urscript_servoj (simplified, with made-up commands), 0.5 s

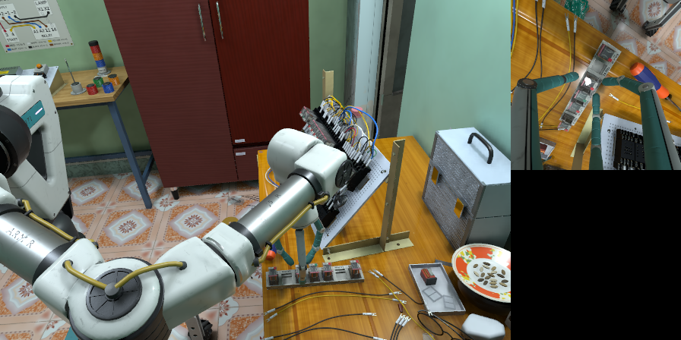R joints 81 36 -76 83 -103 94 135, 606 -131 42, 0 0 -100, 1 100 0, 42, tips 0 -42 200, 17 10 200, -17 11 200. Torso joints 262. Base. Camera 563 -655 672, -4 82 -57, 99 -2 -11
servoj([1.4189, 0.6286, -1.3186, 1.4440, -1.7991, 1.6333, 2.3587])
rq_move(193)
set_thumb([0.000, -0.042, 0.200])
set_index([0.017, 0.010, 0.200])
set_middle([-0.017, 0.011, 0.200])
set_torso([0.262])
set_base([0.000, 0.000, 0.0000])

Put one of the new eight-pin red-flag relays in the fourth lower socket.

servoj([1.4074, 0.6298, -1.3224, 1.4432, -1.8068, 1.6201, 2.3571])
rq_move(214)
set_thumb([0.000, -0.029, 0.200])
set_index([0.007, 0.004, 0.200])
set_middle([-0.007, 0.005, 0.200])
set_base([0.000, 0.000, -0.0001])
